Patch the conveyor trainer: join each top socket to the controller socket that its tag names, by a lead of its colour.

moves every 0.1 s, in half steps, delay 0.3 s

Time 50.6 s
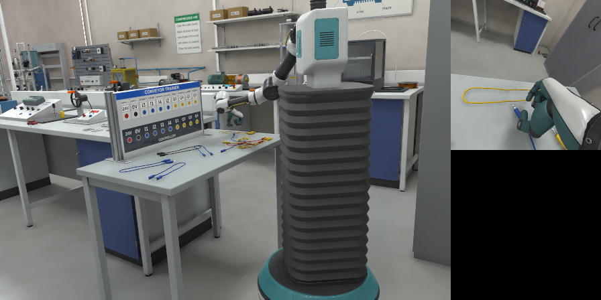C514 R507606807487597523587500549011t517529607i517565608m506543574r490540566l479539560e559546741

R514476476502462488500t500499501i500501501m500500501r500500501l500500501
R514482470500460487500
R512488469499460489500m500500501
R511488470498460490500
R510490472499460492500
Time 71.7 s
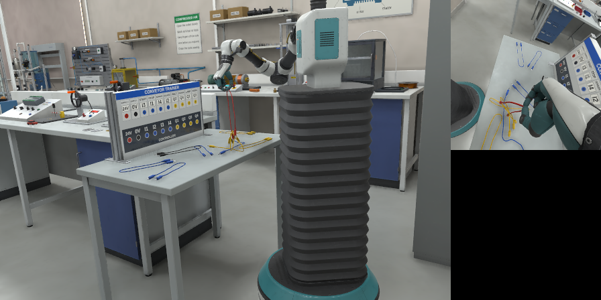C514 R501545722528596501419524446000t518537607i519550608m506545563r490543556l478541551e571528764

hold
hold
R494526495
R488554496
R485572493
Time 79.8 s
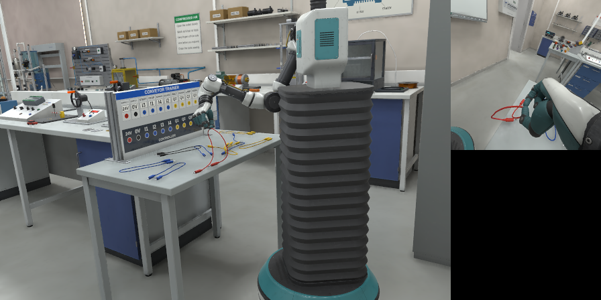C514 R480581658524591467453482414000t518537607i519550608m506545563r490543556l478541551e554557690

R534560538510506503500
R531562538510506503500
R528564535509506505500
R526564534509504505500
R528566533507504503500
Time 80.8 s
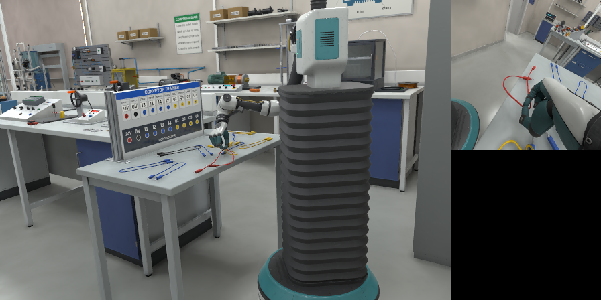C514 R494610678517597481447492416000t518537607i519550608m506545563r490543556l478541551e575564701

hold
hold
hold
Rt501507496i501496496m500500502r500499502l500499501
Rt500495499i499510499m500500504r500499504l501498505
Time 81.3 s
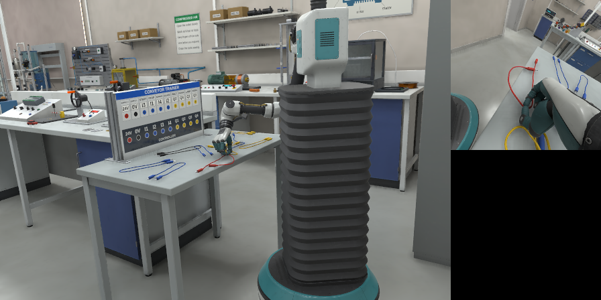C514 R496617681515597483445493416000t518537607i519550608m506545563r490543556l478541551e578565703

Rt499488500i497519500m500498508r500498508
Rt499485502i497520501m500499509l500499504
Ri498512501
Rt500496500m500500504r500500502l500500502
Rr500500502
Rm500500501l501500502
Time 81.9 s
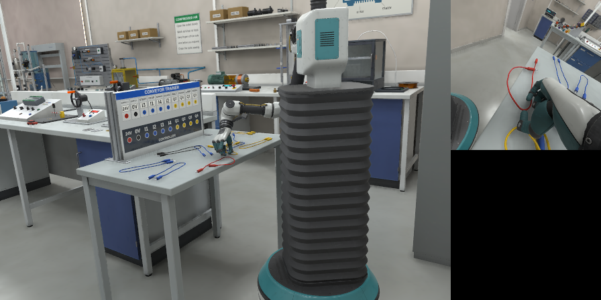C514 R496617681515597483445493416015t517526607i517569608m506543572r490540564l478539556e578565703

R500498497
R498498493i500499500l500500502
R493496487
R488496480l500500501
R484494475
R481492472
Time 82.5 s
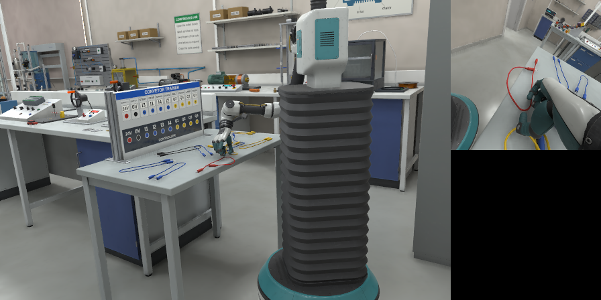C514 R495617680515597483445493416018t517524607i517570608m506543574r490540566l479539559e578565703

R480486471
R481478469
R483466476
R488454483
R496444492
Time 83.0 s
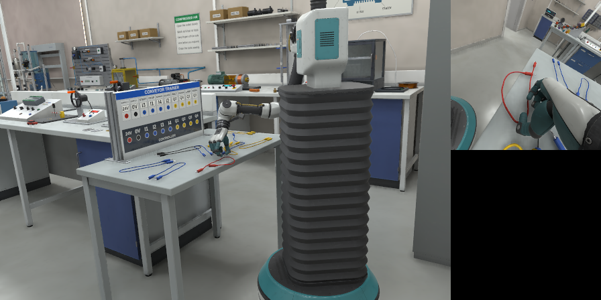C514 R491615675515597483445494416018t517524607i517570608m506543574r490540566l478539560e574564697

R501440498
R504456501
hold
hold
hold
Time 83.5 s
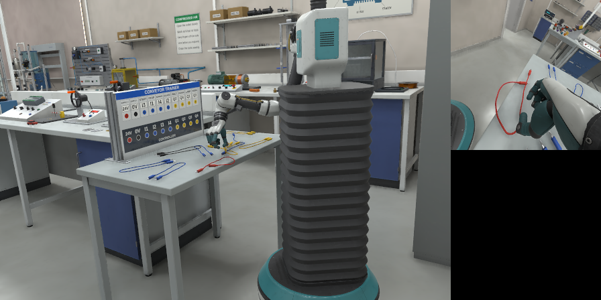C514 R490604672514597483445493417018t517524607i517570608m506543574r490540566l478539560e572564694

R493484505500500503500t501505500i501495500
R485470516502498504500
R468462536505498509500t500504500i500495500
R454466553508500509500t500502500i500497500
R442474569510504510500
R437480575511508509500t500502500
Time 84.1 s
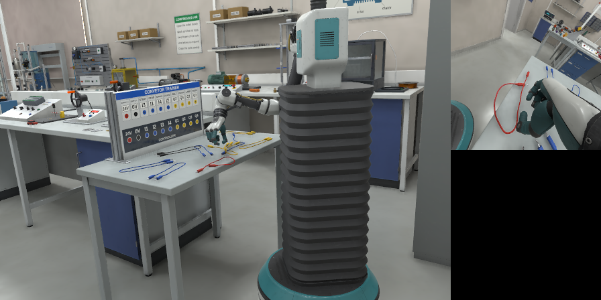C514 R489601673513598483446493416013t518527607i518566608m506543574r490540566l478539560e571564695

R434486578512510510500t500503498i501495498m500500499r500500499l501500499
R436490577510512510500t500501500i500500499m500501500r500499500l501500500
R437492575508512509500i500501500m500501500r500500501
R444494570508514509500m500500501r500500501
R454496558507512508500
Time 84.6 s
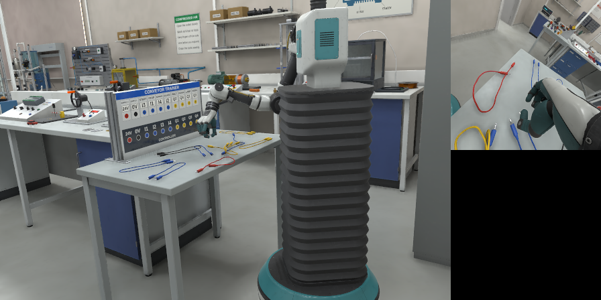C514 R475596690505599490443495418008t518530606i518563608m506543574r490540566l479539559e562560707

R465498544505510507500
R481498523
hold
hold
hold
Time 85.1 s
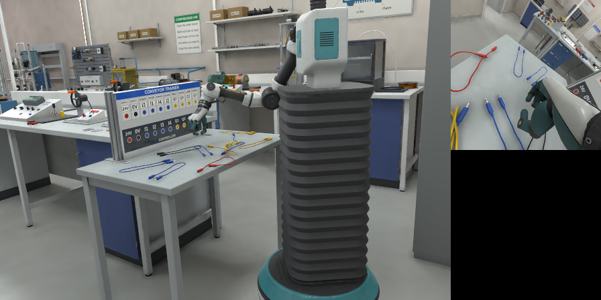C514 R462595705499600495436496423008t518530607i518564608m506544575r490540566l479539560e554555715

hold
hold
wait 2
B499499501
B497495503
R504496498 B493489506
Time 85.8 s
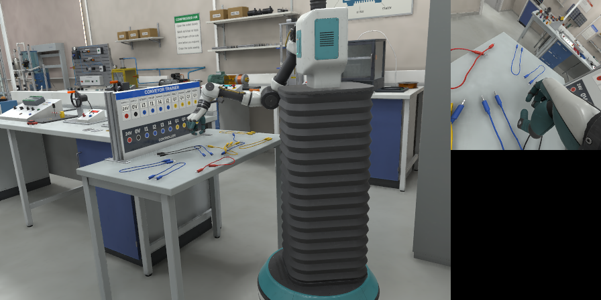C514 R461595707498600496435495424008t518530607i518564608m506544575r490540566l479539560e553555716

B490482510
B486477513
B483472516
B481468519
B480465521
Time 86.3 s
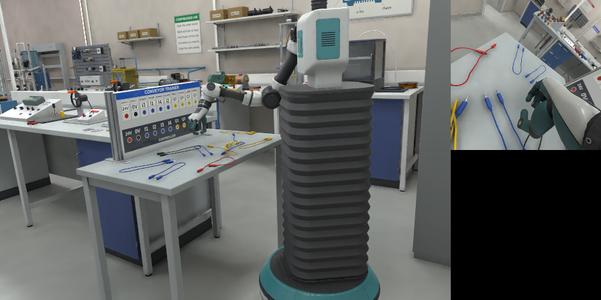C514 R463595709498600496437496423008t518530607i518564608m506544575r490540566l479539560e555555719

B478462522
B477461523
B476460523
B476460523
B477462522
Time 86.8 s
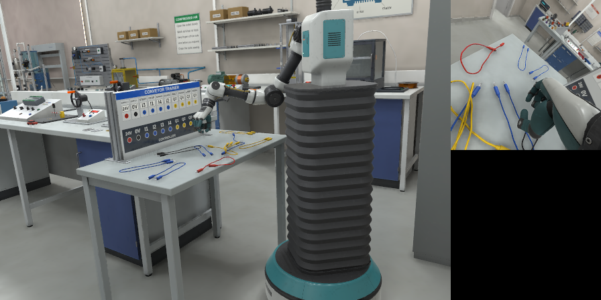C514 R469595718498600496443496418008t518530607i518564608m506544575r490540566l479539560e559555734

R501496498 B479465521
B481467519
B483471517
B485475515
B489481511
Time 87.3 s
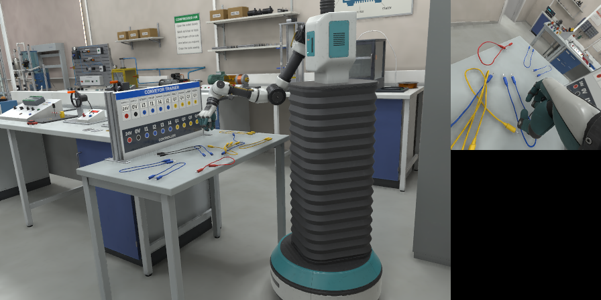C514 R475595728498600495449495414008t518530607i518564608m506544575r490540566l479539560e564555751

B492487507
B496493504
hold
hold
hold
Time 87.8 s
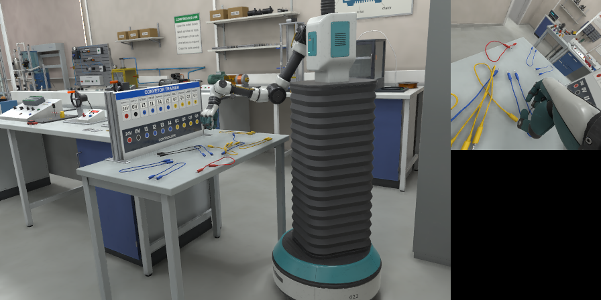C514 R477595733499600495453495412008t518530607i518564608m506544575r490540566l479539560e565555761

hold
hold
hold
hold
hold
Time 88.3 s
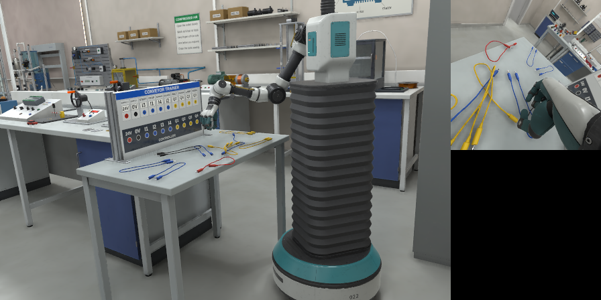C514 R477595733499600496453496412008t518530607i518564608m506544575r490540566l479539560e565555762

hold
R505498507494504495500
R506498515489508488500
R510500526482512481500
R510498532478516477500
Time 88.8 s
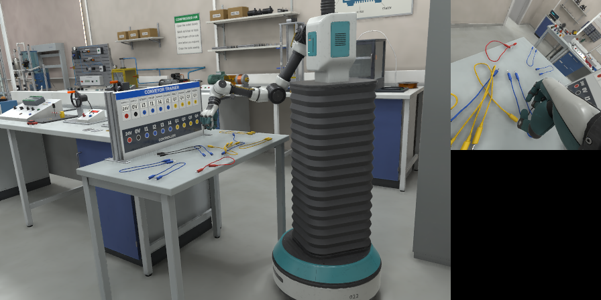C514 R477595733499600495453495412008t518530607i518564608m506544575r490540566l479539560e565555762

R512498536474520474500
R514498537474522471500
R517502537474522471500
R522506536474522471500
R526512534475522470500
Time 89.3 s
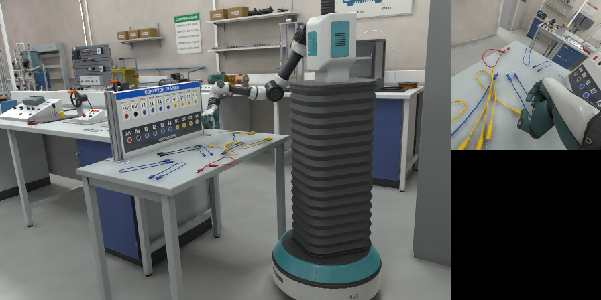C514 R479595739514597478442491419008t518530607i518564608m506544575r490540566l479539560e564552771

R529516534477522471500
R535522533478522470500
R539526534478522470500
R538520539477522468500
R535512549477522471500
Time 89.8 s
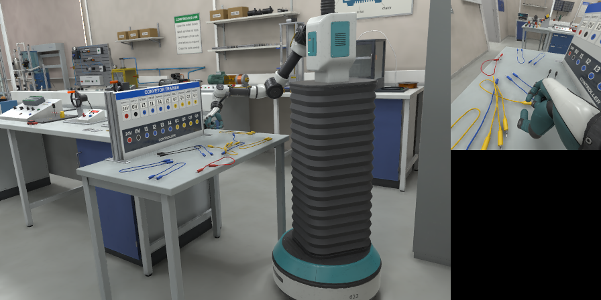C514 R485598747531584456426492433008t518530607i518564608m506544575r490540566l479539560e566549782

R537494569476522478500
R542480585477518484500
R552474598487504494500
R559476602497490503500
R566486600508478509500
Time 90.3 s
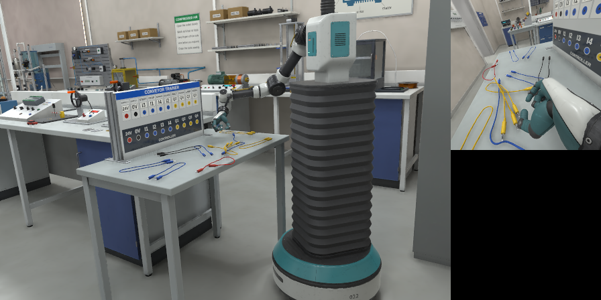C514 R494601759538566435414499449008t518530607i518564608m506544575r490540566l479539560e570547792

R569496596514472514500
R567502598519470515500
R562502601522468518500
R557502605523468519500
R556506602523468519500
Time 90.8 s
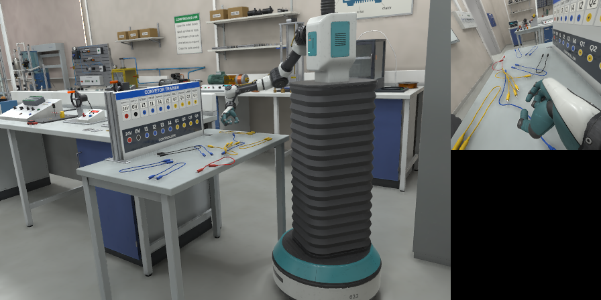C514 R508598783542569441421496439008t518530607i518564608m506544575r490540566l479539560e577537808

R561516596522470518500
R564530583519474515500
R559538561514480511500
R550538537509486508500
R529524515
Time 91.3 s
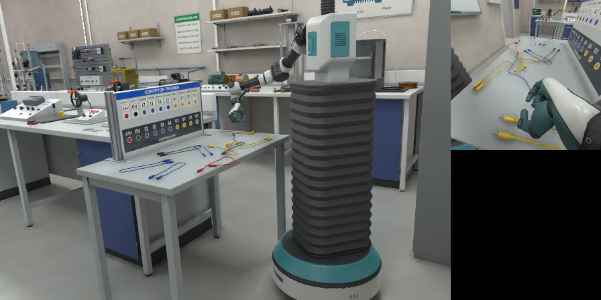C514 R522602808542584466439498421008t518530607i518564608m506544575r490540566l479539560e580529816

R513510503
hold
hold
hold
hold
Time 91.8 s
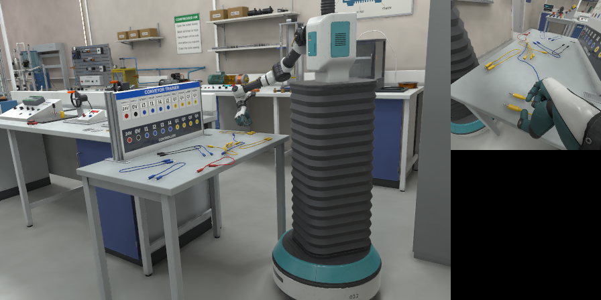C514 R530609816540588474446500416008t518530607i518564608m506544575r490540566l479539560e582529817

hold
R501494496
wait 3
R508508493500498500500
R516520490
R521532486500498500500
R523536488
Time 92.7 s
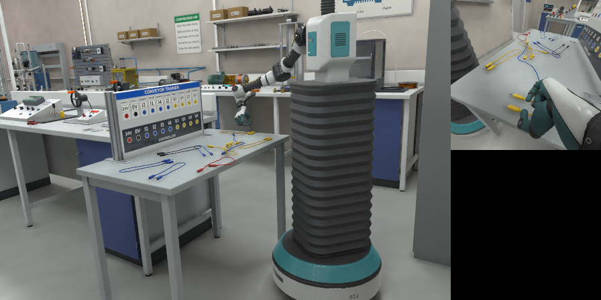C514 R530608816541588474446500416008t518530607i518564608m506544575r490540566l479539560e582529817

R517536488
R513532490
R508524493
R506516492
R504506495
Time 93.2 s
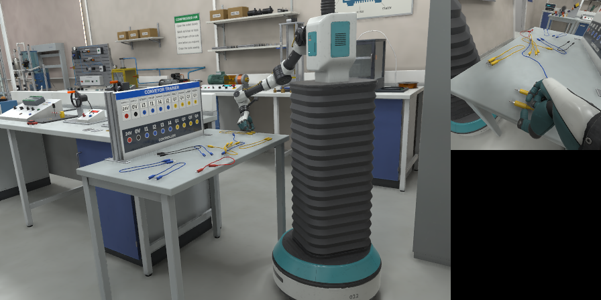C514 R534617814541587474446500416008t518530607i518564608m506544575r490540566l479539560e582533814

hold
hold
Rt499505500i500495500
hold
hold
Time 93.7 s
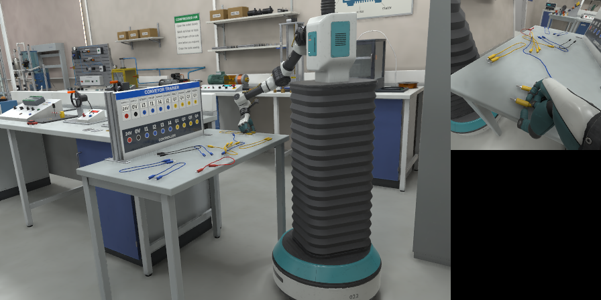C514 R534620813541588474447500415008t518531606i518564608m506544575r490540566l479539560e581535811

Ri501495500
hold
Rt500499499i500499499m500500499r500500499
Rt500504497i500495497m500500497r500500497l500500498
Rt501509495i502492495
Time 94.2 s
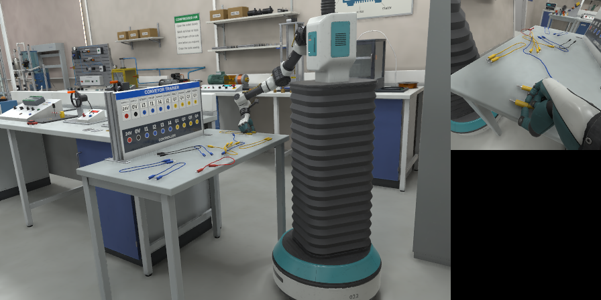C514 R534620813541588474447500415001t518535606i518559608m506543575r490540566l479539560e581535811

Rt501510495i502491495m500500497r500500497l500500497
Rt501511495i502490495m500500497r500500497
Rt501510496i501489495m500500497r500500497l501501498
Rm500500497r500500497l501501498
Rm500500497r500500497l501501498
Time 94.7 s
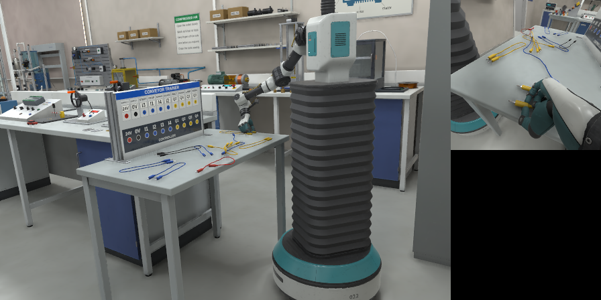C514 R535620813541588474447500415000t518536605i519557606m506544571r490540563l479539557e581536811

hold
Rm500500497r500501497l500500498
hold
Rt501511495m500500497l500500498
hold
Rm500501498r499501499l500501499
R503496497
R503492497
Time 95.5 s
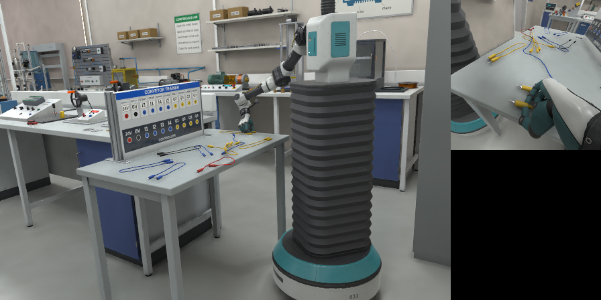C514 R534620813541588474447500415000t518536605i519557607m507544564r491541557l479540552e581536811

R503486497r500501499l500501499
R503474497t502509496i502491495
R501460498501500498500t501505498i501495497r500501499
R498442499500502490500t501503498i501496498
R494428495499506482500
R487410494501510473500
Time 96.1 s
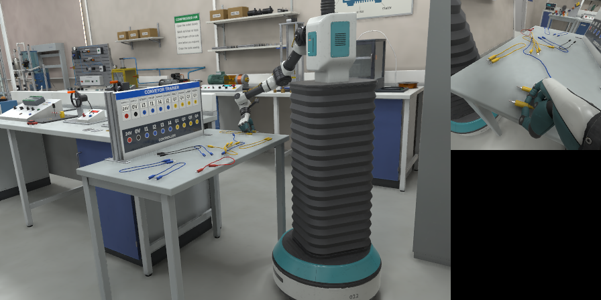C514 R535619813541587474447500415000t518536605i519557607m507545563r490542556l478542551e583534813

R481398492504514467500t501505498i501495498
R475400490508520465500t501506498i501494497
R474412487512524466500t501507497i501493496
R474432487514528470500t501509497i501492496
R476450486516530474500t500505498i500495498r500501500
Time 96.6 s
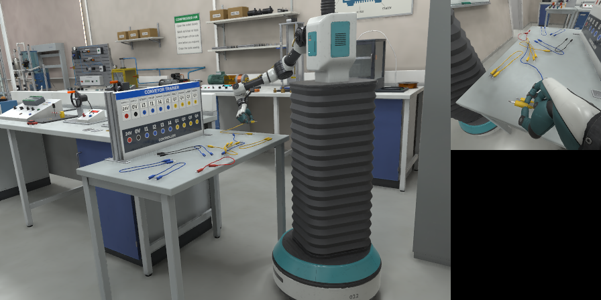C514 R533601813553581473443510419001t518535605i519557607m507545563r490543556l478542551e585525820

R477468487515534479500t501505498
R477480487516536480500
R478488490515538481500
R479494488514538483500
R478496490513538484500
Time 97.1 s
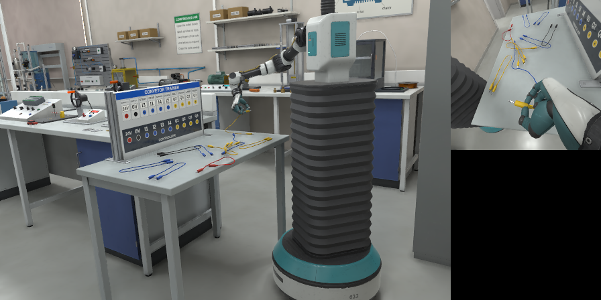C514 R527586810564570468431533435000t518536606i518557608m507545563r490543556l478542551e584515825

R478498490511538486500
R476498491513538487500
R476500491512540489500
R475500490512540489500
R473500489509540489500
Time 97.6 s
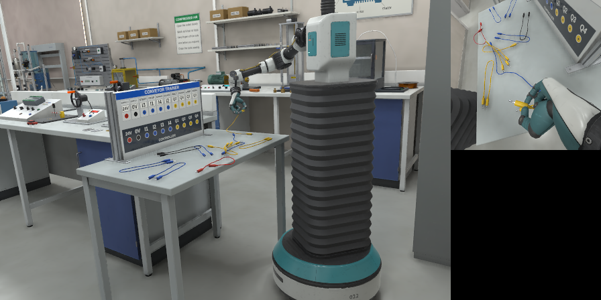C514 R521585807561565456421549463000t518535606i518557608m507545563r490543556l478542551e585512826

R472498490508542491500
R472500490508542491500
R470500489508542493500
R470500486507542495500
R469500485505542497500
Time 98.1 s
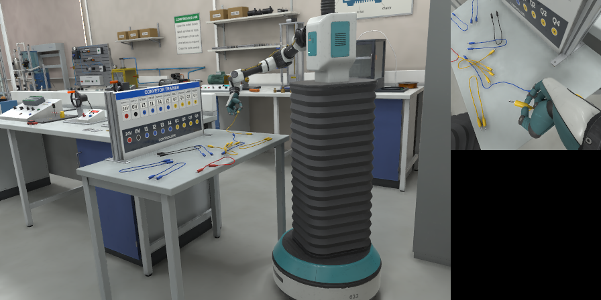C514 R514586805550564442419558494000t518535606i518557608m507545563r490543556l478542551e585511827

R466500485504544495500
R465500482503544497500
R463498483503544500500
R463498483503542503500
R464498481503542503500
